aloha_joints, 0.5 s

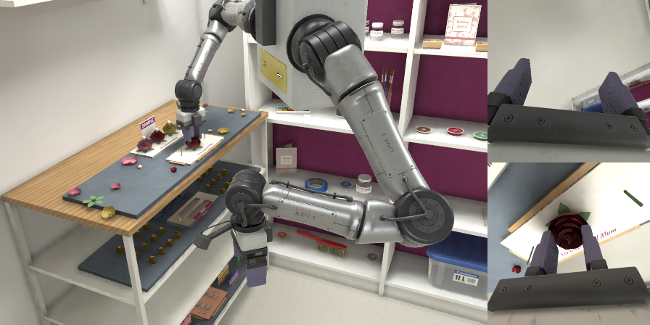R joints 19 88 -70 121 55 -50 -68, 250 -456 71, 0 0 -100, -92 -40 0, 34. L joints -22 44 1 133 42 -101 28, 266 363 112, 0 0 -100, 0 -100 0, 94. Torso joints 549. Base. Camera 462 1119 742, -22 -87 -45, -96 27 -4
[-0.377, 0.772, 0.023, 2.313, 0.733, -1.762, 0.487, 1.00, 0.337, 1.529, -1.225, 2.110, 0.967, -0.868, -1.184, 0.37, 0.549, 0.000, 0.000, 0.000]

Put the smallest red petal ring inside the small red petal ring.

[-0.377, 0.772, 0.024, 2.313, 0.733, -1.762, 0.487, 1.00, 0.352, 1.545, -1.209, 2.145, 0.985, -0.898, -1.170, 0.31, 0.548, 0.000, 0.000, 0.000]
